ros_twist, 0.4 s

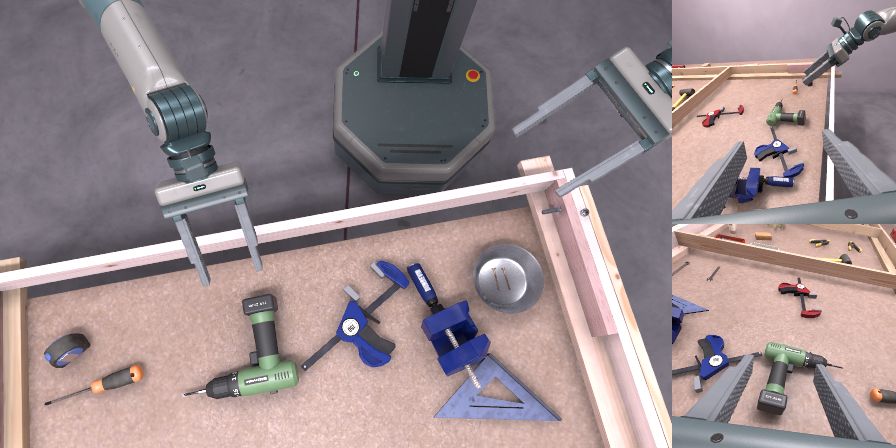R 755 -410 236, 75 24 -62, 31 -95 0, 76. L 609 55 374, 45 -78 -44, -87 -50 0, 96. Camera 909 -225 1050, -28 -2 -96, -3 100 -1

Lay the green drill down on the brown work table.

finished: true
